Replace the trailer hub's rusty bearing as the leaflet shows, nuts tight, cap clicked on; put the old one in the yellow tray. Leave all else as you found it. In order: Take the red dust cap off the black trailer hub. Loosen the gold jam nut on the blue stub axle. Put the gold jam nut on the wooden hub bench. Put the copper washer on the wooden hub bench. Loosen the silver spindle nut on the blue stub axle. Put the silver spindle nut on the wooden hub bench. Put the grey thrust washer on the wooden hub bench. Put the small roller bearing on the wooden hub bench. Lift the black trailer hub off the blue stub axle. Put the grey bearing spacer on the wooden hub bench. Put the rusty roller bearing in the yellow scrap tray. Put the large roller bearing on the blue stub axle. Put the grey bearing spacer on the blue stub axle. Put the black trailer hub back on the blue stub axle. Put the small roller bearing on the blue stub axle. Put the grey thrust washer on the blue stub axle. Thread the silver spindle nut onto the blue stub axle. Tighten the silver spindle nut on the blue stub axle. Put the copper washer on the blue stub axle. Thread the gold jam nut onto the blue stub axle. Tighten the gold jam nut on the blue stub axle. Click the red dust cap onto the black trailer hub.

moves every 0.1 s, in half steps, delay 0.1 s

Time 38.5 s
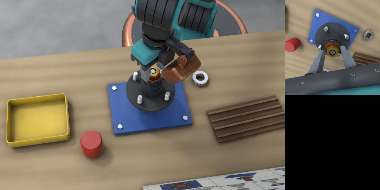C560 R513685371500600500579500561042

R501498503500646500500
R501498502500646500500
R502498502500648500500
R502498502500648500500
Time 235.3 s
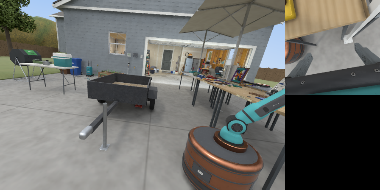C516 R922533405506588547599500488110

E408402
E384377
E375367
E381374
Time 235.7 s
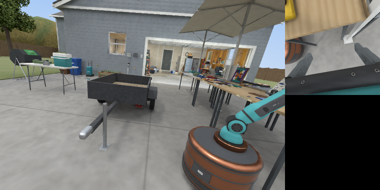C516 R922533405506588547599500488110

E402396
E436432
hold
hold
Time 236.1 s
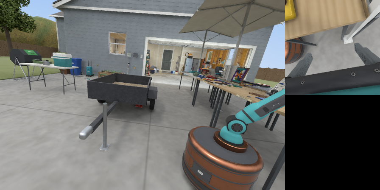C516 R922533405506588547599500488110

hold
hold
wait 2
R483498494
R466500482497500501500
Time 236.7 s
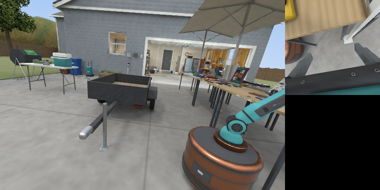C516 R922533405506588547599500488110

R433500462
R406502447496500501500
R384504436496500501500
R374504429496500501500
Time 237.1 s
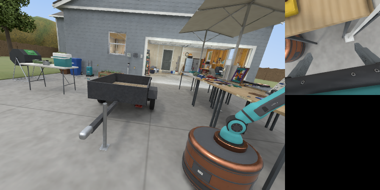C516 R914533401506589546599500488110

R370506426496500501500
R369506424495500503500
R368506427493500502500
R368506427
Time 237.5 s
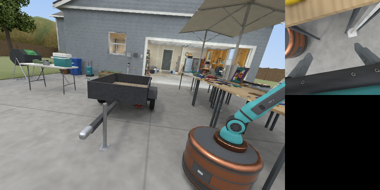C516 R894535389506589544599500488110

R370506426493500502500
R368506425493500502500
R370506426493500502500
R368506425493498502500
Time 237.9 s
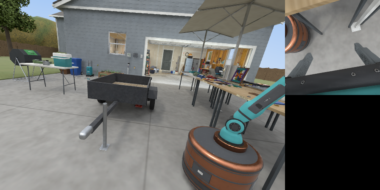C516 R873536377505591542599500487110

R369506426494498500500
R369506425494498500500
R369506425493500502500
R369504426491500502500
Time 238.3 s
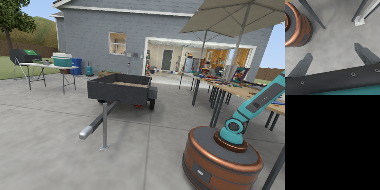C516 R853538364505592539599500488110

R369504425491500502500
R368506426491500502500
R368506425
R366508430493500503500
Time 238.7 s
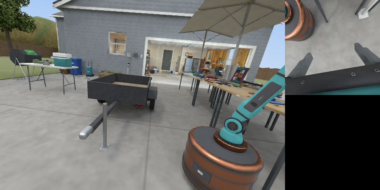C516 R832539352505593535599500488110

R362510439491500502500
R359512451
R354516468491500502500
R352520483491500502500
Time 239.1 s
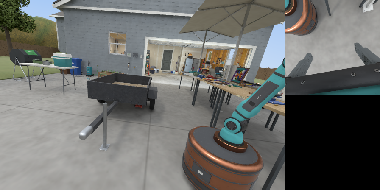C516 R810541341504595532599500487110

R350524496491500502500
R351526504491498503500
R351526507492498501500
R353526509491500503500
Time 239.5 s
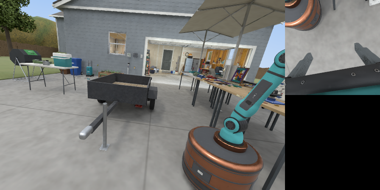C516 R787545339504596528599500487110

R353526509492500501500
R351526509492500503500
R352528508492500503500
R352528510492500503500
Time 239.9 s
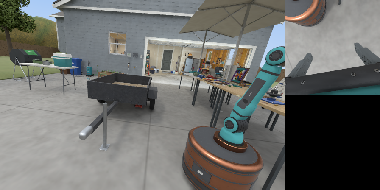C516 R764549340504597524599499488110

R352526511
R350526511492500501500
R350526510492500501500
R351528509492500503500
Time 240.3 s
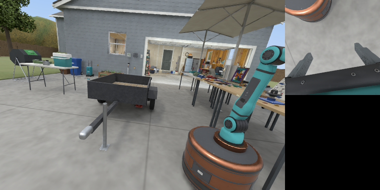C516 R740554342503598521599499487110

R351528509492498503500
R351528511
R351526516494500502500
R353528522492500502500
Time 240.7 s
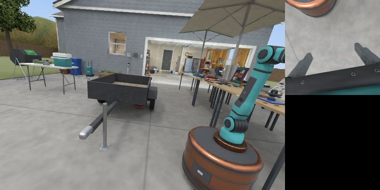C516 R717559343503599517599499488110

R358528538492500502500
R364530553492500504500
R372532569494500504500
R377532580494500504500
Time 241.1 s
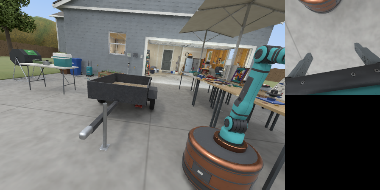C516 R694564348503599513599499488110

R382532590494500502500
R385532593494500502500
R387534596494500502500
R388534595494500502500
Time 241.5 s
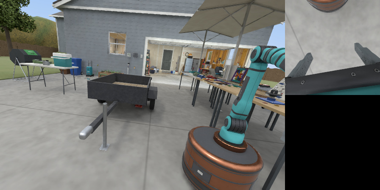C516 R675569361502599510599499488110

R387534594494500502500
R388532595494500502500
R387532594494500502500
R388532595
